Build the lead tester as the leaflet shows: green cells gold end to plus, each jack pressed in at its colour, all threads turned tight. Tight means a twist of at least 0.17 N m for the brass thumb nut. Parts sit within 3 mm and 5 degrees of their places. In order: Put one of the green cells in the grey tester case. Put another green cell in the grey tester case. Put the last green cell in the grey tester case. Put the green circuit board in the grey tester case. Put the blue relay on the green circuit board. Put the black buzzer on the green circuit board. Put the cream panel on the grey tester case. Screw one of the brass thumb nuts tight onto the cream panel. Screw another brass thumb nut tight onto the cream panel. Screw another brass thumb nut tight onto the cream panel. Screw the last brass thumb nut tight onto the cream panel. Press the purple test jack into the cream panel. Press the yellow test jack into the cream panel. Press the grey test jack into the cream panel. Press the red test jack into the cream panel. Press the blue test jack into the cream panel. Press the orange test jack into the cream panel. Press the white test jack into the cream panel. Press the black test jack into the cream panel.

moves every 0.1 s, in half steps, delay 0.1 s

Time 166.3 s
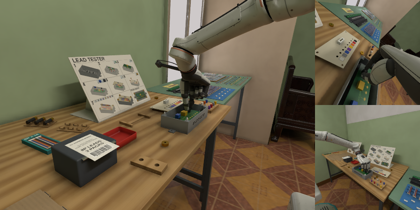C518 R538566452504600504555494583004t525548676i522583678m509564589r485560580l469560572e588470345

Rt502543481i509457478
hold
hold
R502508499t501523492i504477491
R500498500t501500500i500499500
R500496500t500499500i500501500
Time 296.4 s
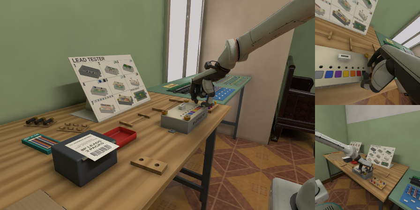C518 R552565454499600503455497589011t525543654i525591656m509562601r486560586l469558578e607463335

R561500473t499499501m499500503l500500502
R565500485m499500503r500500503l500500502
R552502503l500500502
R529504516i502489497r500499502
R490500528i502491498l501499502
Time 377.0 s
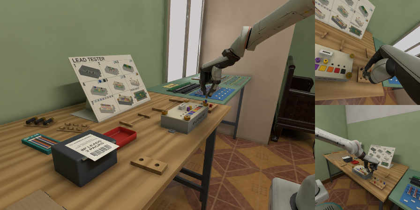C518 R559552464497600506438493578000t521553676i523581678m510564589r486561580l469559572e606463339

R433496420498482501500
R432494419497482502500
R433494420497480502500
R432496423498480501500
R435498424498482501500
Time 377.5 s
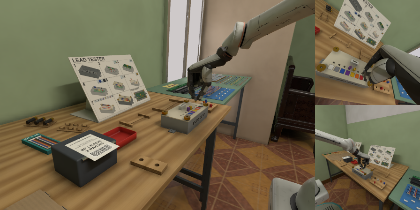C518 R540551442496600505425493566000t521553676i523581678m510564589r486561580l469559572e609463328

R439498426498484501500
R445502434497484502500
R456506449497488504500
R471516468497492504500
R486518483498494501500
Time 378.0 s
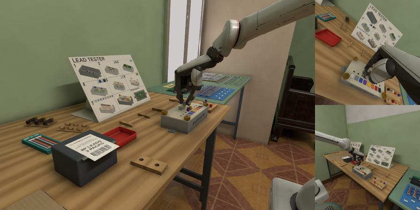C518 R527552427495600504418493556000t521553676i523581678m510564589r486561580l469559572e613464324

R494514494
hold
hold
hold
hold
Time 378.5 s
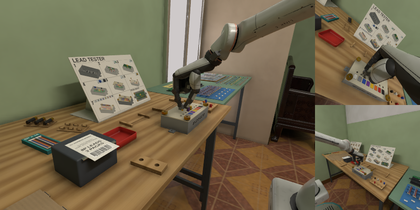C518 R527554426495600504417494555000t521553676i523581678m510564589r486561580l469559572e613464325

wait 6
R504508495499500498500
R510514492500500496500
R507512496500500496500
R502506499
R499506503t503520493i503480492
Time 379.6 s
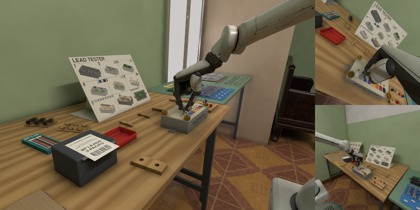C518 R528557425497600503417496555000t521553676i523581678m510564589r486561580l469559572e613464325

R499506503
R499504503
R501502502
R502504499
R503506496
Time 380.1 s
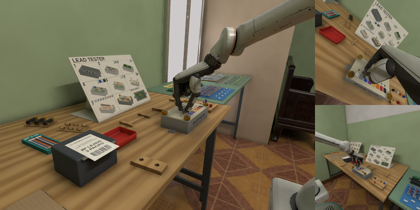C518 R528558426497600503417496555000t521553676i523580678m510564589r486561580l469559572e612464326

hold
hold
hold
R502506499t505531488i506469487
R502510499t506541481i508459479
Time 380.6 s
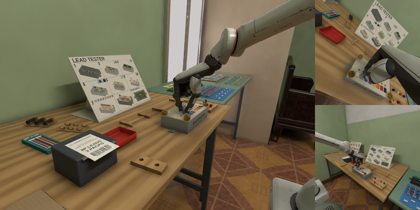C518 R528558425497600503417496555000t521553676i523580678m510564589r486561580l469559572e612464325

R501514497t506542480
R503516496i508459478
R503518496i508458478
R503520496t508541481i508458478
hold
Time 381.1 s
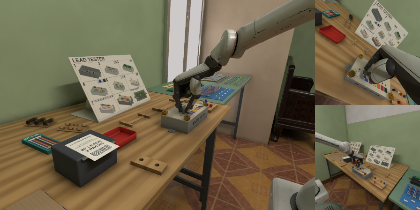C518 R528560425497600504417495555000t519554676i523580678m510564589r486561580l469559572e612463326

Rt507541480
hold
hold
R502504499t504522492i504478491
R500498500t501500500i500499500
R500496500t500499500i500501500
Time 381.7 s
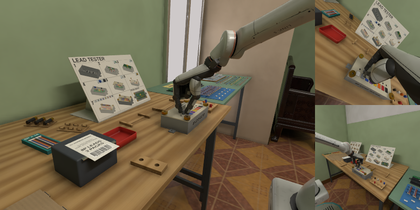C518 R528560425497600503417496555000t519554676i523581678m510564589r486561580l469559572e612464326

Rt500499500i499501500
R502496499t500499499i499501499
R502494499t501498499i500502499
Rt501497500i500503500
Rt500498500i500503500
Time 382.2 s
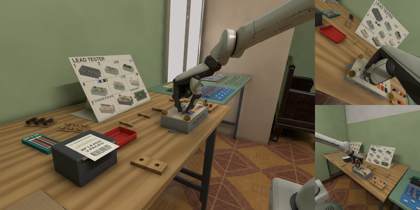C518 R528559425497600503417496555003t519550675i523585678m510564589r486561580l469559572e612464326

Rt500497500i500501500m500499502r500499502l500499502
Rt501498501m499501505r500500505
R500498500m499500507r500499506l501497507
R500484500i499500500m500496508r500499504l501499504
R505468504t501499500m500498509r500495506l501498507
R522464522r500497507l501499506
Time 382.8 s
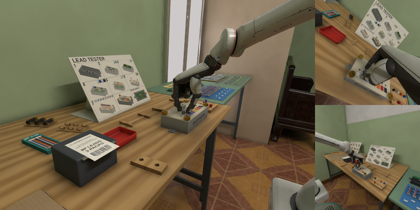C518 R528557425497600503417496555005t520547676i522586678m509561598r486560586l469557578e613464325

R539472545m500502505
R555486563498500501500m500500503r500500503
R565498576r500500502l500500501
R569506579
R570508580
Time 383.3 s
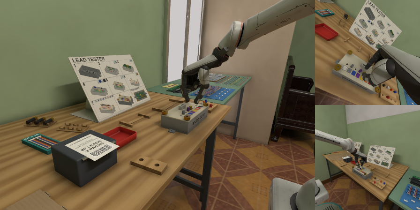C518 R541552441496600503417495555006t521546676i522586678m509562605r486557593l470556584e608463332

R569508579503500501500
R569508579m500500501
R568508577
R568508577
R568508577502502499500
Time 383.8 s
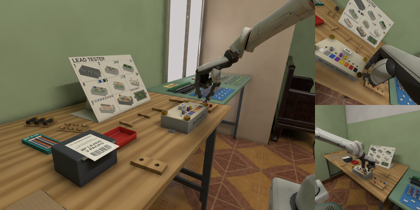C518 R560555463495600503416494555006t521546676i522586678m509562606r486557594l469556584e605464350

R563508573
R554510561
R544512551
R530516534503500501500
R517518518
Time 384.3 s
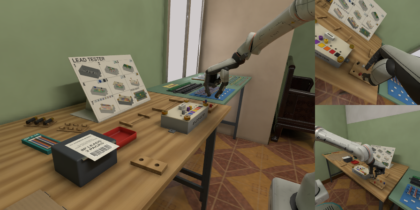C518 R575558481495600503417494555006t521546676i522586678m509562606r486557594l469556584e607469365

R507510505
R500500500
hold
hold
hold
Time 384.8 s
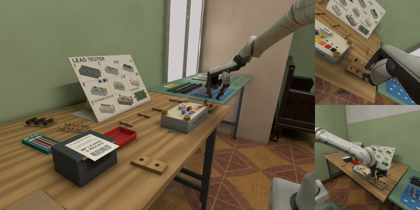C518 R576560482495600504417493555006t521546676i522586678m509562606r486557594l469556584e608469366

hold
hold
R500498496
hold
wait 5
R488510491
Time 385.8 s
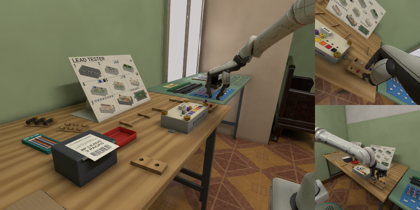C518 R576560482495600504417493555006t521546676i522586678m509562606r486557594l469556584e608469366

R475522484498502501500
R478532485
R488536491500500500500
R494532494
R496522497
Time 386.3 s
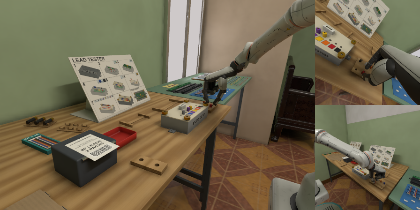C518 R572569479494600503417494556006t521546676i522586678m509562606r486557594l469556584e607469366

hold
hold
hold
Rt500504500i500497500
hold
Ri500496500
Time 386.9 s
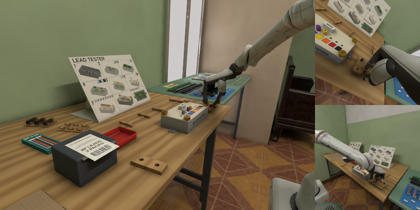C518 R572570479494600503417494556004t521548676i522585678m509562606r486557594l469556584e607469367

Rt500503500i500496500
Rt500500501
Rt500499500i500501500
Rt501503499i501498499m499500499r500500499
Rt501507498i501494498m500500496r500500496l501501497
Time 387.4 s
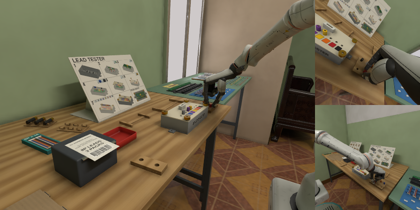C518 R572570479494600503417494556001t521549677i523582678m509562606r486557594l469556584e607469367

Rt501510497i501491497m500499495l501501496
Rm500500495r500500496
Rm500500495r500500496l501501496
Rm500500495r500500496
Rm500500496r500501496l501501497
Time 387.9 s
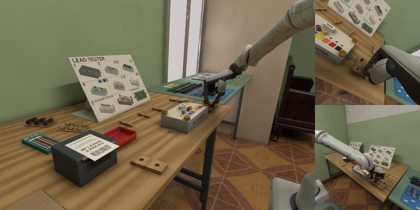C518 R572570479494600503417494556000t521551676i523580677m509562598r486557587l470557578e607469367

Rm500500496r500501496l500501497
Rm500500496r500501496l500501497
R502492499t501514496i502487496m500500496l500501497
R501478497t502519494i503482494m500501496r499501497l500501497
R497456495t502520493i503482493m500501497r499502498
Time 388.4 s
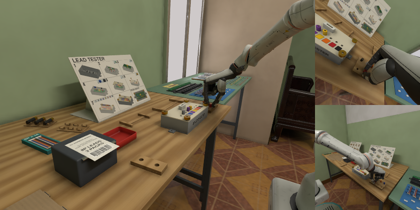C518 R572569479494600503417494556000t521551676i523580677m509562593r486558582l470559574e607469366

R489440488t502520493i503481493m500501497
R474434473m500501498r500502499l500500499
R456444453i503482493r500502499
R443458438
R433476432
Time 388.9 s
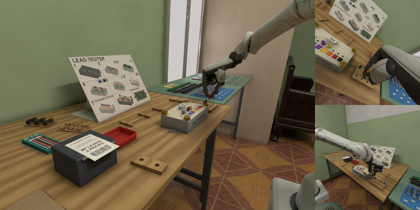C518 R564554472494600503417493556000t521551676i523579677m509564589r486561580l469559572e605465353

R432488430
R434492431
R441494439
R450500450
R464508463
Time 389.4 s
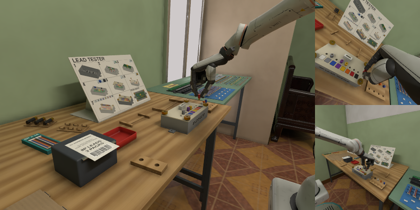C518 R546551453495600504417494556000t521551676i523579677m509564589r486561580l469559572e606463339

R479516479
R492516490
hold
hold
hold
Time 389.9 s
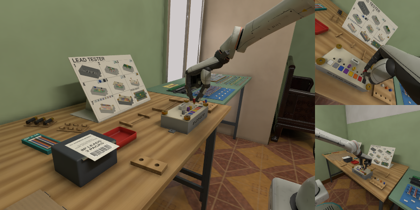C518 R543554450495600503417494556000t521551676i523579677m509564589r486561580l469559572e606463338

hold
hold
hold
R500500500
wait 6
R507506496498500505500
R514514492498500513500
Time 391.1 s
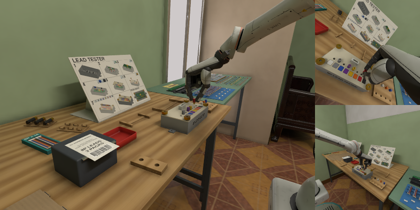C518 R543555450493600503417493555000t521551676i523579677m509564589r486561580l469559572e606463338

R510514494
R503506501
R499506503
R499504503
R498504501
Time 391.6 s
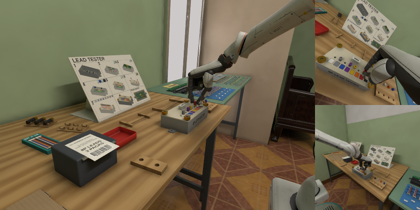C518 R544558450489599502418490556000t521551676i523579677m509564589r486561580l469559572e606463339

R500504500
R501504497
R503504496
R503504496
hold
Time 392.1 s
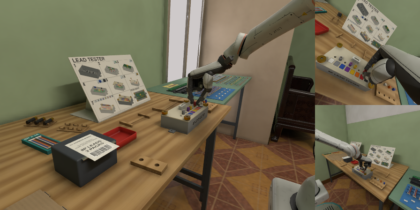C518 R544558449489599502418489556000t521552676i523580677m509564589r486561580l469559572e606463339

hold
R501508497
R503510496
hold
hold
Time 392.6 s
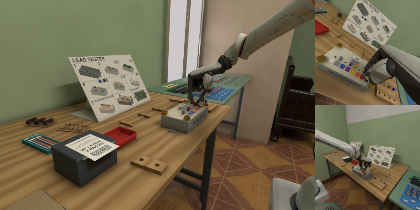C518 R544558449489599503418489556000t521552676i523580677m509564589r486561580l469559572e606463339

R503514496t503523492i504476491
R503518496t505537484i507464482m500500501l501500501
R503520496t506541481i508460479
R504520495i508459479
Rm500500499
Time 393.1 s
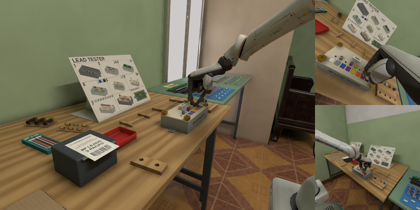C518 R544560449488599503418489556000t521553675i523580677m509564590r486561580l469559573e606463339

hold
Rl500500499
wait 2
R503522496
R503524496
hold
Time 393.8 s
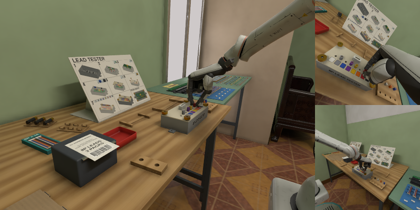C518 R544560449488599503418489556000t521554675i523580678m509564589r486561580l469559572e606463339

R503520496
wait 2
R502508499t503521492i504478491
R502498499t500499500i500499500
R502496499i500501500
R502496499t500499500i499501500
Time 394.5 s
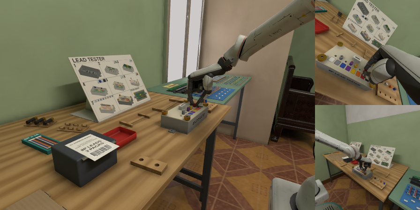C518 R544560449489599502418490556000t520552676i524582678m509564589r486561580l469559572e606463339

R502496499t500499499i499501499
R502494499t500498499i499502499
Rt500498500
R500498500
hold
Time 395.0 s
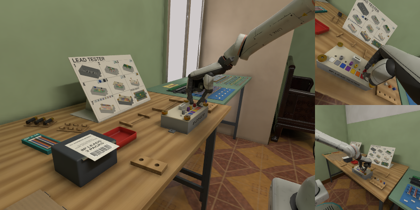C518 R544559449489599502418490556004t520549675i523585677m509564589r486561580l469559572e606463339

Rt501499500m500498504r500499502l501498503
R500496500t501498501i500501501m500499506r500495505l500498505
R502484499m499499511r500497509l501497508
R504470503t500498501i499500500m499499509r500499505l501498507
R514466522i499500500m499501506r500500503l501500504
R527474549m500500503r500500503l501500502
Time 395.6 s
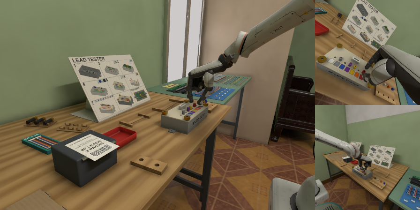C518 R545555450489599502418490556005t521547676i522586678m509562600r486557588l469556580e606463339

R540492572499500498500m500500503r500498504l501500503
R546508584501500497500m500500503r500500503
R549514589501500497500m500500503r500500503l500500502
R551514588501500497500l500500501
R551514588503500496500r500500502
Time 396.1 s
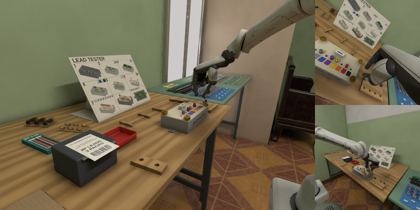C518 R557555472491600502417491555006t521547676i522587678m509562605r486557592l470556584e604467359

R548514587
R547514586503500496500
R545512580
R540510569
R533508555503502498500
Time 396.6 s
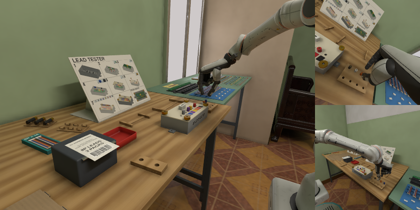C518 R570559495493600502417493555006t521547676i522586678m509562605r486557594l470556584e606476380

R523504542
R515502528
R507500512
R503498501502500499500
hold
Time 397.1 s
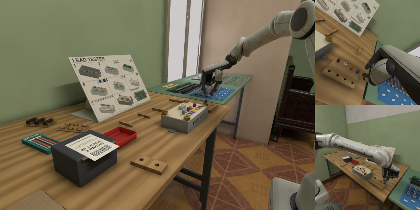C518 R574561504494600503417493555006t521547676i522586678m509562605r486557594l470556584e607480386

hold
R499498498
hold
R498496497
hold
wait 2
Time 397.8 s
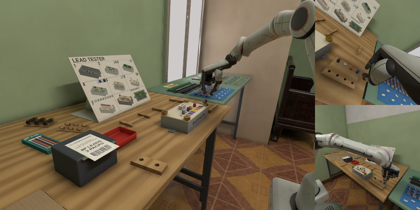C518 R574560504494600503417494555006t521547676i522586678m509562605r486557594l470556584e607479386

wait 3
R491508487
R481520478502500499500
R481530478
R488534486
R494532494
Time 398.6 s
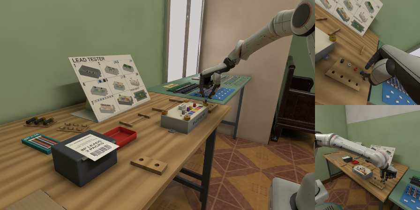C518 R571567500495600503417494555006t521547676i522586678m509562605r486557594l470556584e606478384

R499520498
R501508497
hold
hold
Rt500502500i500497500
Rt501505500i501494500
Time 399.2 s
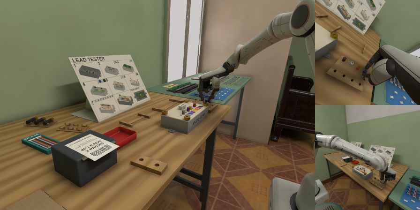C518 R571570500495600504417494555006t521547676i522586678m509562605r486557594l470556584e606478384

hold
Rt500504500i501494500
Rt500501500i500498499
Rt501504499i501494498m500500499r500501498l500500499
Rt501508497i501491497m500499495r500500496l501500496
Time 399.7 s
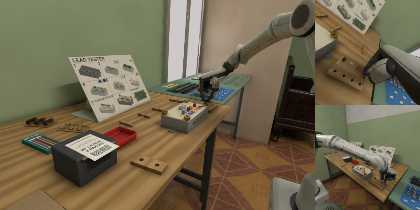C518 R571570500495600504417494555000t521550677i523581679m509562605r486557594l470556584e606478384

Rt501510497i502491497r500500496l501501496
Rt501511497i502490497m500500495r500500496l501501496
Rm500500495r500500496l501501496
Ri501491497r500500496
Ri501490497m500500496r500501496l500501497
